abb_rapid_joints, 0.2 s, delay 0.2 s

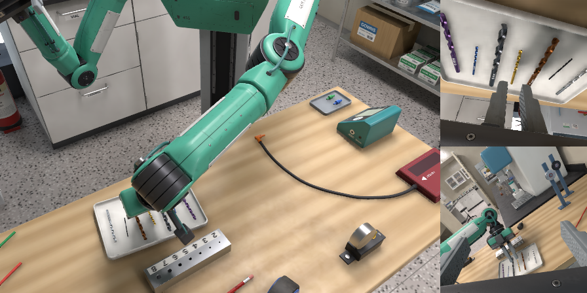R joints 20 24 27 132 -109 77 9, 536 -330 316, 83 56 -7, 49 -78 -39, 110. L joints 78 -4 -67 23 -86 101 -112, 718 -13 47, -42 -34 -84, 64 -77 -1, 16. Torso joints 619. Camera 1187 216 684, -72 -13 -69, -19 98 2
T_ROB_R: MoveAbsJ [19.9,24.1,26.9,132.4,-109.3,77.3,9.3], vmax, fine, tool0;
T_ROB_R: g_MoveTo 110.0;
T_ROB_L: MoveAbsJ [77.6,-4.3,-67.4,22.9,-86.4,101.0,-112.3], vmax, fine, tool0;
T_ROB_L: g_MoveTo 15.7;
Set_torso [619.0];

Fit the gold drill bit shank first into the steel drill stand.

T_ROB_L: MoveAbsJ [76.5,-4.5,-68.2,22.9,-87.3,98.9,-112.8], vmax, fine, tool0;
